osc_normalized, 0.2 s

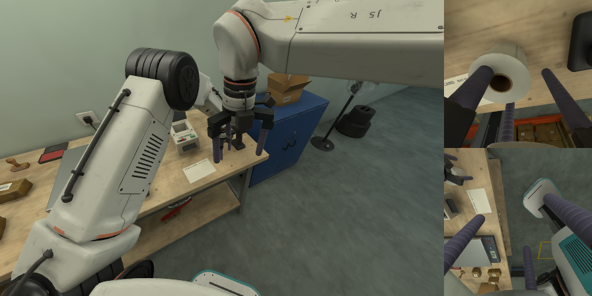R 428 75 345, 0 0 -100, 0 -100 0, 116. L 693 194 30, 0 -1 -100, 71 -70 0, 83. Camera 136 24 630, 68 21 -70, 29 -96 0

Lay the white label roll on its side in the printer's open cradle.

[0.000, 0.000, 0.000, 0.000, 0.000, 0.000, -1.00, 0.040, 0.054, 0.135, -0.090, -0.023, 0.053, -0.28]
